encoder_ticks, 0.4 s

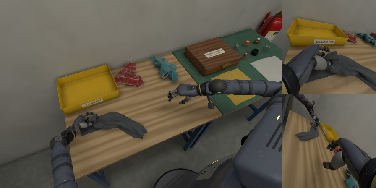R joints 50 73 -56 133 62 -37 20, 461 -157 143, 27 26 -93, 66 65 38, 50, tips 15 15 125, 24 79 126, 6 80 125, -10 40 66, -21 39 60. L joints 61 47 -69 53 140 -51 -22, 658 268 45, -13 -78 -62, -98 21 -5, 9, tips 22 -46 122, 23 -99 126, 5 -41 123, -10 -43 57, -22 -42 52. Torso joints 652. Base. Camera 159 264 875, 49 -32 -81, -56 -83 -1
2618,2877,1407,3564,2748,1631,2276,50,15,15,125,24,79,126,6,80,125,-10,40,66,-21,39,60,2741,2582,1257,2654,3638,1465,1800,9,22,-46,122,23,-99,126,5,-41,123,-10,-43,57,-22,-42,52,652,0,0,2048

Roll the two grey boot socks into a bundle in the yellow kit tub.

2618,2877,1407,3564,2749,1631,2275,50,15,15,125,23,79,126,6,79,125,-10,41,66,-21,38,59,2777,2592,1245,2697,3645,1414,1766,11,16,-45,122,23,-99,126,6,-43,124,-10,-43,57,-21,-42,51,651,0,0,2048
